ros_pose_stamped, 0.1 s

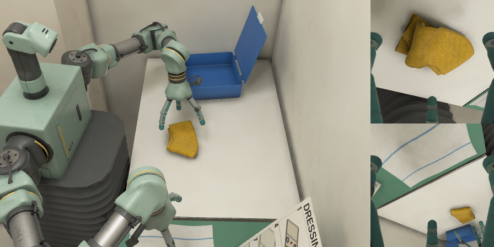R 417 -242 160, 2 24 -97, -59 79 18, 142, tips 0 -82 147, 71 41 146, -71 41 147. L 389 230 85, 10 -21 -97, 96 -23 15, 142, tips 0 82 147, 70 -41 147, -70 -41 147. Base. Camera 567 -754 1049, -12 70 -70, 99 16 0
right_pose: {position: {x: 0.4168, y: -0.2419, z: 0.1599}, orientation: {x: -0.305, y: 0.945, z: 0.112, w: 0.047}}
right_gripper: {position: 0.1421}
right_thumb: {thumb_x: 0.0000, thumb_y: -0.0820, thumb_z: 0.1467}
right_index: {index_x: 0.0709, index_y: 0.0411, index_z: 0.1465}
right_middle: {middle_x: -0.0710, middle_y: 0.0410, middle_z: 0.1465}
left_pose: {position: {x: 0.3886, y: 0.2300, z: 0.0847}, orientation: {x: 0.784, y: 0.609, z: -0.024, w: 0.116}}
left_gripper: {position: 0.1421}
left_thumb: {thumb_x: 0.0000, thumb_y: 0.0819, thumb_z: 0.1465}
left_index: {index_x: 0.0704, index_y: -0.0409, index_z: 0.1466}
left_middle: {middle_x: -0.0704, middle_y: -0.0408, middle_z: 0.1465}
base: {forward: 0.0000, left: 0.0000, turn_left: 0.000}

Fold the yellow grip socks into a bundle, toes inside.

right_pose: {position: {x: 0.4168, y: -0.2420, z: 0.1600}, orientation: {x: -0.305, y: 0.944, z: 0.113, w: 0.047}}
right_thumb: {thumb_x: 0.0000, thumb_y: -0.0820, thumb_z: 0.1470}
right_index: {index_x: 0.0708, index_y: 0.0411, index_z: 0.1465}
right_middle: {middle_x: -0.0709, middle_y: 0.0411, middle_z: 0.1466}
left_pose: {position: {x: 0.3938, y: 0.2195, z: 0.0843}, orientation: {x: 0.868, y: 0.490, z: -0.015, w: 0.082}}
left_thumb: {thumb_x: 0.0000, thumb_y: 0.0823, thumb_z: 0.1463}
left_index: {index_x: 0.0706, index_y: -0.0414, index_z: 0.1464}
left_middle: {middle_x: -0.0708, middle_y: -0.0410, middle_z: 0.1462}
base: {forward: -0.0001, left: 0.0000, turn_left: 0.000}
